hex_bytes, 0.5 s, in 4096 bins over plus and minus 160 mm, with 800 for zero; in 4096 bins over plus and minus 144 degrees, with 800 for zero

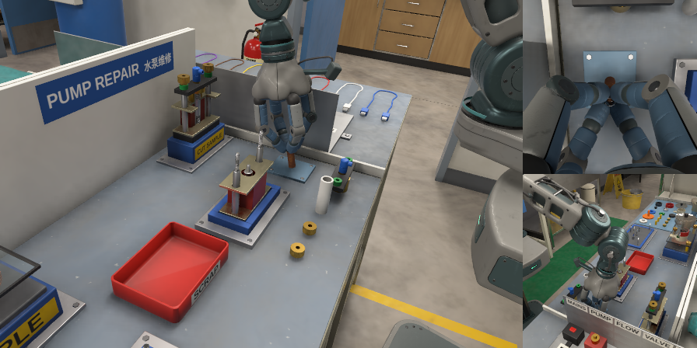R 79 349 671, 21 97 -10, -92 17 -35, 7, tips 0 -13 157, 13 0 157, 0 12 158, -12 0 158. Camera 408, 4 54 84, 100 -7 0

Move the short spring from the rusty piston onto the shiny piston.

7FF8037CD7F57F77FFFFF8008008007FE7F37FE8008008007F57F380C
